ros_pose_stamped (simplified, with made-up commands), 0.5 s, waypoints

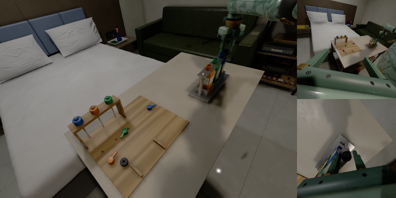R -118 -788 164, 0 0 -100, -100 -7 0, 39. L 395 108 425, 14 -93 -35, -99 -13 -6, 110. Base. Camera 350 -117 509, -1 -74 -67, -99 12 -12
right_pose: {position: {x: -0.1178, y: -0.7882, z: 0.1637}, orientation: {x: 0.732, y: -0.681, z: 0.000, w: 0.001}}
right_gripper: {position: 0.0387}
left_pose: {position: {x: 0.3947, y: 0.1077, z: 0.4250}, orientation: {x: 0.607, y: -0.553, z: 0.444, w: 0.358}}
left_gripper: {position: 0.1100}
base: {forward: 0.0000, left: 0.0000, turn_left: 0.000}

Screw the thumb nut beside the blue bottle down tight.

right_pose: {position: {x: -0.1185, y: -0.7878, z: 0.1640}, orientation: {x: 0.727, y: -0.687, z: 0.000, w: 0.001}}
right_gripper: {position: 0.0000}
left_pose: {position: {x: 0.3947, y: 0.1078, z: 0.4250}, orientation: {x: 0.607, y: -0.553, z: 0.444, w: 0.358}}
base: {forward: 0.0000, left: 0.0001, turn_left: 0.000}
